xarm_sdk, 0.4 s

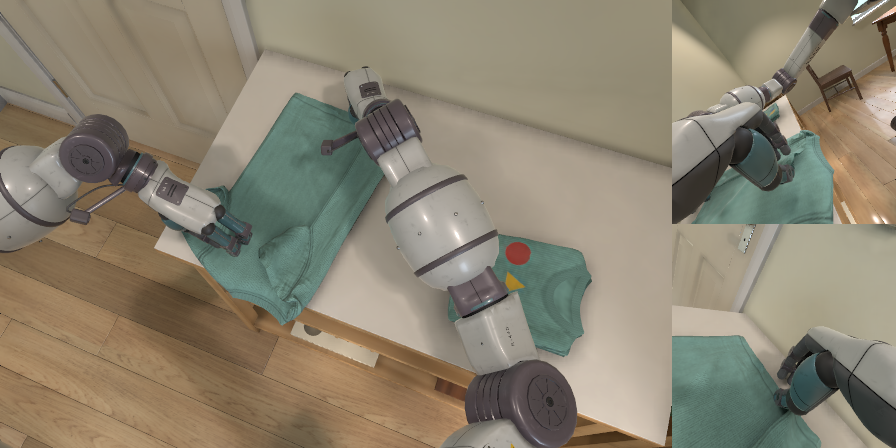R 947 56 806, 22 15 -96, 82 50 26, 18, tips 21 39 153, 30 77 155, 6 77 155. L 584 151 867, 1 -32 -95, -3 95 -32, 18, tips 22 -39 153, 30 -77 155, 6 -78 155. Base. Camera 360 -210 1743, 34 21 -92, 40 -91 -6
right.set_servo_cartesian([946.5, 56.4, 806.5, 164.6, -0.5, 121.6])
right.set_gripper_position(127)
right.move_thumb(21.4, 38.7, 153.0)
right.move_index(29.8, 77.0, 154.6)
right.move_middle(5.6, 76.9, 154.8)
left.set_servo_cartesian([583.7, 150.7, 867.2, -161.4, 0.1, -178.0])
left.set_gripper_position(131)
left.move_thumb(21.6, -38.7, 153.2)
left.move_index(29.5, -77.3, 155.0)
left.move_middle(5.7, -77.6, 154.9)
base.move(0.0, 0.0, 0.0)

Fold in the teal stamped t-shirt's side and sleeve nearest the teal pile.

right.set_servo_cartesian([945.3, 57.8, 816.8, 165.4, -0.5, 123.2])
right.set_gripper_position(266)
right.move_thumb(21.4, 25.9, 153.4)
right.move_index(29.8, 84.0, 154.6)
right.move_middle(5.6, 83.9, 154.8)
left.set_servo_cartesian([585.8, 156.1, 865.3, -163.2, -0.1, -178.5])
left.set_gripper_position(174)
left.move_thumb(21.6, -35.7, 153.2)
left.move_index(29.5, -80.3, 155.0)
left.move_middle(5.7, -80.6, 154.9)
